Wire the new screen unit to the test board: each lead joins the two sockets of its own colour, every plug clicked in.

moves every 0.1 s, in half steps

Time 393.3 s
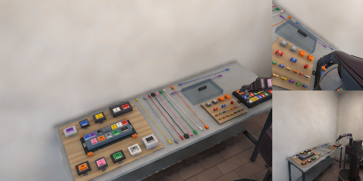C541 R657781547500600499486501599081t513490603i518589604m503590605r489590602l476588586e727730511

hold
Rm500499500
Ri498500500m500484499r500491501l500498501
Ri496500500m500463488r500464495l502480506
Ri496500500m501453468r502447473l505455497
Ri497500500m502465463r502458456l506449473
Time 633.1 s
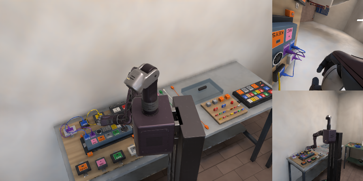C541 R431786517444539573418483446006t514526591i515553592m505536562r492534555l482532550e490723541

B459480488
B455479486
B451477485
B447475485
R501500498 B443473484
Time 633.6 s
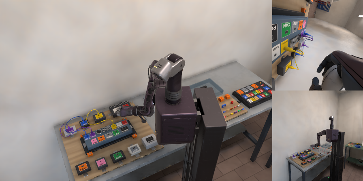C541 R462786535448539576415483450006t514526591i515553592m505536562r492534555l482532550e520723556

B441472483
B438471482
B436470481
B434470480
B434470481
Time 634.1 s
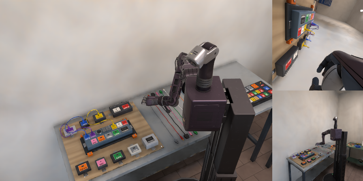C541 R499786555453539579412483456006t514526591i515553592m505536562r492534555l482532550e562723572

B434469481
B433468480
B433469480
B434469481
B436470481
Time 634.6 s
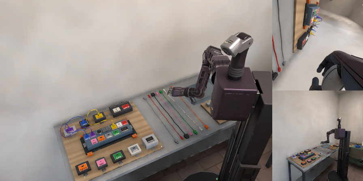C541 R543786574459539582409483462006t514526591i515553592m505536562r492534555l482532550e608723587

B439471482
B441472483
B443473483
B445475484
B449476485
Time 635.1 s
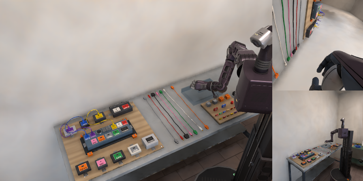C541 R587786589465539585407483469006t514526591i515553592m505536562r492534555l482532550e649723597

B455478487
B459480488
B464483489
B468485490
B473487492
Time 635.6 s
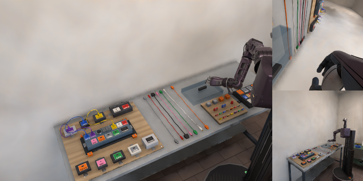C541 R614785597468539586405483473006t514526591i515553592m505536562r492534555l482532550e677723602

B478490494
B484493496
B490495497
hold
hold
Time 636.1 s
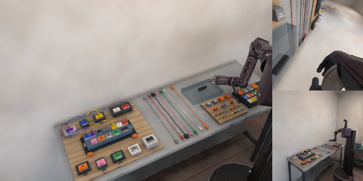C541 R622785599469539587405483474006t514526591i515553592m505536562r492534555l482532550e687723604

hold
hold
hold
hold
R499500497
hold
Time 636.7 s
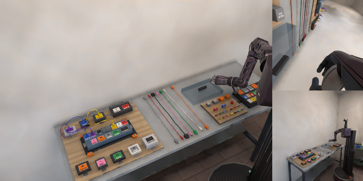C541 R621786599469539587405483474006t514526591i515553592m505536562r492534555l482532550e687723604

Re501502503
Re503504503
Re504504506
Re505504504
Re505506504
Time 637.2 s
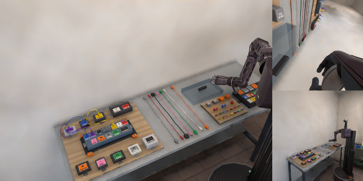C541 R621786598469539587405483474006t514526591i515553592m505536562r492534555l482532550e687724604

Re507506504
R501500498e506508506
Re506506506
Re505506504
Re505506504
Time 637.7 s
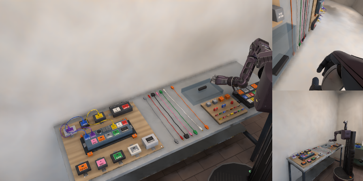C541 R621785599469539587405483474006t514526591i515553592m505536562r492534555l482532550e689726605

Re506508502
Re505508504
R498500499
Re504506501
Re504504501
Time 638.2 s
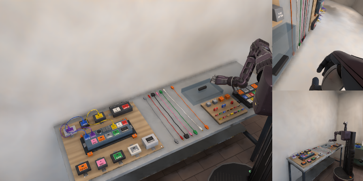C541 R621785598469539587405483474006t514526591i515553592m505536562r492534555l482532550e690727606

hold
Re502502501
hold
R501502498
hold
hold
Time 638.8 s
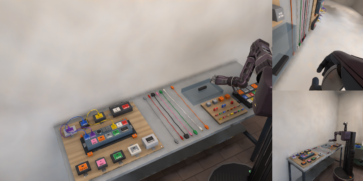C541 R621786598469539587405483474006t514526591i515553592m505536562r492534555l482532550e690727606

hold
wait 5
B500502502
B499511512
B497525528
B495539545
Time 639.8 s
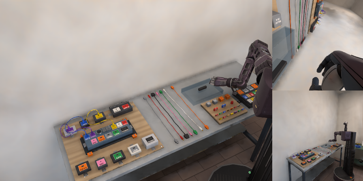C541 R617786592466539585406483470006t514526591i515553592m505536562r492534555l482532550e685728602

B493550557
B491557565
B491557565
B492552560
B494544550
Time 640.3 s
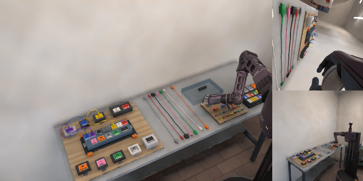C541 R593785546447539576415483450006t514526591i515553592m505536562r492534555l482532550e658728572

B496532537
B498516519
hold
hold
hold
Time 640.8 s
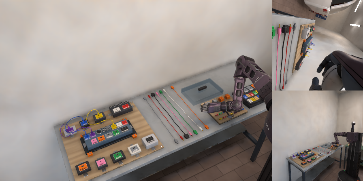C541 R588786532442539572419483444006t514526591i515553592m505536562r492534555l482532550e651728562

hold
hold
R501500498
hold
hold
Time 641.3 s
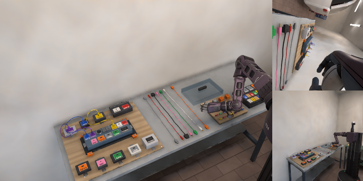C541 R588786532442539572419483444006t514526591i515553592m505536562r492534555l482532550e651727562

hold
hold
hold
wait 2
R498506493493500496500e551520499
R499506497489500490500e606540490
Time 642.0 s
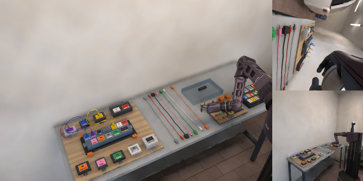C541 R588786531443542570419483445006t514526591i515553592m505536562r492534555l482532550e653729562

R501504503483500488500e632546482
R499504504478498484500e609536476
R494508500471498480500e577528476
R492510498468498477500e552516483
R494512498466498476500e535510488
